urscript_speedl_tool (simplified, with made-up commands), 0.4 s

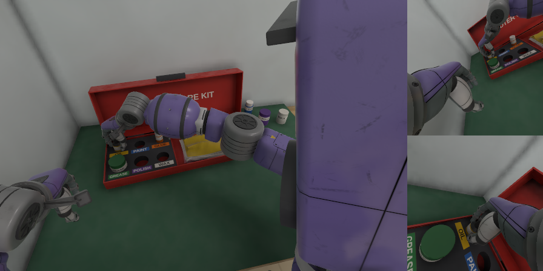R -296 503 497, -9 100 4, -86 -9 50, 30, tips 16 24 125, 24 68 126, 6 69 126, -10 43 56. L -279 407 221, -4 100 8, 46 9 -88, 43, tips 14 -17 124, 21 -76 125, 4 -76 125, -13 -77 122. Base. Camera 550, 0 68 73, 100 0 0

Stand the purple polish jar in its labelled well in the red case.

right: speedl(in_tool([0.000, 0.000, 0.000, 0.00, 0.00, 0.00]), a=5)
right: rq_move(151)
right: set_thumb([-0.001, -0.002, 0.000])
right: set_index([-0.003, 0.006, 0.000])
right: set_middle([0.000, 0.006, 0.000])
right: set_ring([0.000, -0.004, 0.018])
left: speedl(in_tool([0.000, 0.000, 0.000, 0.00, 0.00, 0.00]), a=5)
left: rq_move(140)
left: set_thumb([0.000, 0.000, 0.000])
left: set_index([0.000, 0.000, 0.000])
left: set_middle([0.000, 0.000, 0.000])
left: set_ring([0.000, 0.000, 0.000])
set_base([0.000, 0.000, 0.000])
